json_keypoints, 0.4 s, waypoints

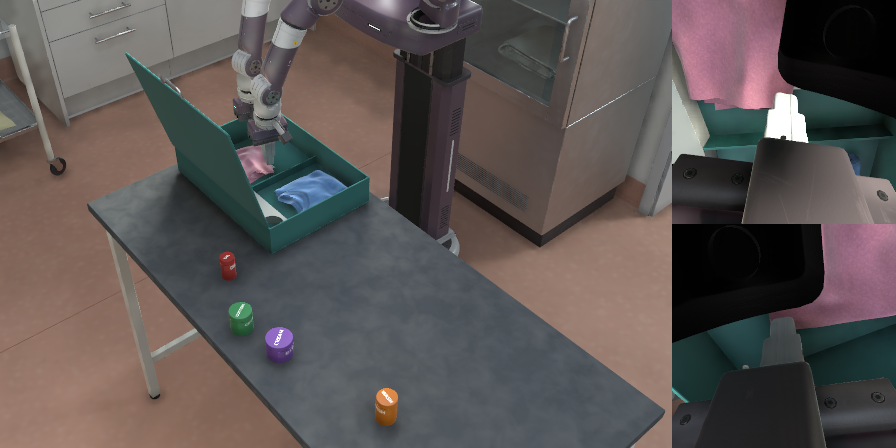R 466 -51 49, 1 8 -100, 97 -25 -1, 0. L 495 50 49, -2 -8 -100, -97 25 0, 0. Base. Camera 1411 1486 1317, -47 -58 -66, -78 62 0
{"right": {"points": [464.7, -60.8, 168.5, 456.8, -48.8, 48.9, 476.1, -53.8, 48.8]}, "left": {"points": [497.5, 59.6, 168.6, 485.5, 52.3, 49.0, 504.9, 47.3, 49.0]}, "base": [0.0, 0.0, 0.000]}

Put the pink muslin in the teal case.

{"right": {"points": [461.4, -60.3, 144.7, 454.1, -47.3, 25.2, 473.7, -52.7, 25.1]}, "left": {"points": [496.3, 60.4, 145.2, 485.1, 53.0, 25.6, 504.4, 47.9, 25.8]}, "base": [0.0, -0.7, 0.000]}
